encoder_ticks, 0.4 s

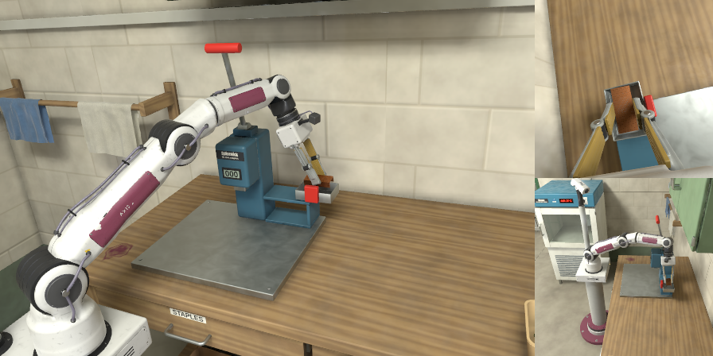R joints 22 53 34 160 -80 72, 663 -363 161, 7 -39 -92, -100 3 -9, 35. Camera -494 -783 699, 82 41 -40, 42 -91 -8
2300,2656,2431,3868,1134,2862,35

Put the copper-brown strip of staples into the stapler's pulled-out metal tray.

2296,2727,2348,3865,1080,2846,27
